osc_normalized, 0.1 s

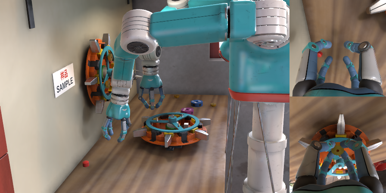R 424 -122 132, 0 0 -100, -96 -29 0, 21, tips 0 -16 123, 16 0 123, 0 18 123, -18 0 123. L 513 76 83, 18 -1 -98, -64 -76 -11, 40, tips 0 27 123, 27 0 124, 0 -27 123, -27 0 124. Base. Camera 98 1233 592, 24 -93 -29, -97 -24 -5

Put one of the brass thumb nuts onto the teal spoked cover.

[-0.052, 0.067, -0.008, 0.000, -0.010, 0.175, 0.91, 0.000, 0.000, 0.000, 0.000, 0.000, 0.000, 0.000, 0.000, 0.000, 0.000, 0.000, 0.000, 0.102, 0.099, -0.040, 0.004, -0.025, -0.023, 0.36, 0.000, 0.000, 0.000, 0.000, 0.000, 0.000, 0.000, 0.000, 0.000, 0.000, 0.000, 0.000, 0.000, 0.000, 0.000]
